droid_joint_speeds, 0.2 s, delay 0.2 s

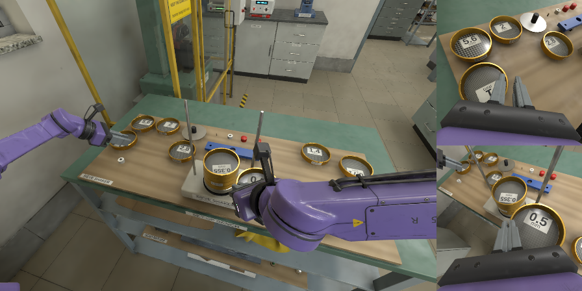R joints 129 35 71 139 50 66 65, 402 11 1035, 59 38 -71, 55 -84 1, 3. L joints 103 65 57 61 134 62 -91, 634 471 914, 50 -50 -71, -70 -71 0, 20. Torso joints 714. Base. Camera 131 14 1434, 71 12 -69, 17 -99 0

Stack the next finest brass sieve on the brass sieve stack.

[-0.21, -0.44, -0.02, -0.78, 0.11, -0.16, -0.27, 1.00, 0.01, 0.01, 0.00, 0.02, -0.01, -0.01, 0.01, 0.79, 0.000, 0.000, 0.000, 0.00]
